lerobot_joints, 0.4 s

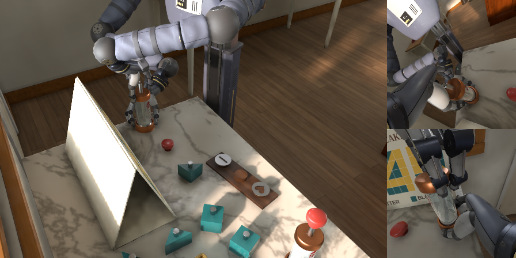R joints 55 9 -103 103 -7 -93 160, 478 94 18, 51 55 -67, 76 -64 5, 59, tips 15 9 124, 24 83 125, 7 83 125, -10 43 56, -22 42 51. L joints 96 22 -108 76 132 -94 -118, 479 95 143, 0 1 -100, 97 22 0, 69, tips 15 -5 125, 24 -89 126, 6 -89 126, -10 -40 63, -21 -39 57. Torso joints 739. Base. Camera 1091 816 787, -59 -48 -65, -63 77 0
{"right_j1.pos": 54.9, "right_j2.pos": 8.8, "right_j3.pos": -103.2, "right_j4.pos": 103.0, "right_j5.pos": -7.4, "right_j6.pos": -92.7, "right_j7.pos": 160.0, "right_grip.pos": 61, "right_thumb_x.pos": 14.8, "right_thumb_y.pos": 9.2, "right_thumb_z.pos": 124.5, "right_index_x.pos": 23.5, "right_index_y.pos": 83.1, "right_index_z.pos": 125.3, "right_middle_x.pos": 6.9, "right_middle_y.pos": 82.9, "right_middle_z.pos": 125.0, "right_ring_x.pos": -10.3, "right_ring_y.pos": 42.8, "right_ring_z.pos": 56.1, "right_little_x.pos": -22.0, "right_little_y.pos": 41.8, "right_little_z.pos": 51.3, "left_j1.pos": 96.0, "left_j2.pos": 21.7, "left_j3.pos": -107.6, "left_j4.pos": 75.7, "left_j5.pos": 132.4, "left_j6.pos": -93.8, "left_j7.pos": -117.7, "left_grip.pos": 72, "left_thumb_x.pos": 15.3, "left_thumb_y.pos": -5.0, "left_thumb_z.pos": 124.7, "left_index_x.pos": 24.0, "left_index_y.pos": -88.7, "left_index_z.pos": 125.7, "left_middle_x.pos": 6.3, "left_middle_y.pos": -88.7, "left_middle_z.pos": 125.7, "left_ring_x.pos": -10.2, "left_ring_y.pos": -40.4, "left_ring_z.pos": 62.8, "left_little_x.pos": -21.4, "left_little_y.pos": -38.5, "left_little_z.pos": 56.5, "t1.pos": 739.4, "forward.pos": 0.0, "left.pos": 0.0, "turn_left.pos": 0.0}

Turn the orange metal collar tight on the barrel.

{"right_j1.pos": 54.9, "right_j2.pos": 8.8, "right_j3.pos": -103.2, "right_j4.pos": 103.1, "right_j5.pos": -7.6, "right_j6.pos": -92.9, "right_j7.pos": 160.0, "right_grip.pos": 46, "right_thumb_x.pos": 16.0, "right_thumb_y.pos": 40.4, "right_thumb_z.pos": 119.4, "right_index_x.pos": 22.5, "right_index_y.pos": 67.1, "right_index_z.pos": 123.3, "right_middle_x.pos": 6.9, "right_middle_y.pos": 69.4, "right_middle_z.pos": 122.3, "right_ring_x.pos": -10.6, "right_ring_y.pos": 42.4, "right_ring_z.pos": 55.7, "right_little_x.pos": -21.6, "right_little_y.pos": 41.8, "right_little_z.pos": 51.2, "left_j1.pos": 99.5, "left_j2.pos": 36.6, "left_j3.pos": -111.0, "left_j4.pos": 91.8, "left_j5.pos": 135.1, "left_j6.pos": -62.9, "left_j7.pos": -78.6, "left_grip.pos": 72, "left_thumb_x.pos": 15.3, "left_thumb_y.pos": -4.2, "left_thumb_z.pos": 124.6, "left_index_x.pos": 23.9, "left_index_y.pos": -89.7, "left_index_z.pos": 125.6, "left_middle_x.pos": 6.0, "left_middle_y.pos": -88.9, "left_middle_z.pos": 125.7, "left_ring_x.pos": -10.2, "left_ring_y.pos": -40.2, "left_ring_z.pos": 66.2, "left_little_x.pos": -20.6, "left_little_y.pos": -38.6, "left_little_z.pos": 59.5, "t1.pos": 739.0, "forward.pos": 0.0, "left.pos": 0.0, "turn_left.pos": 0.0}
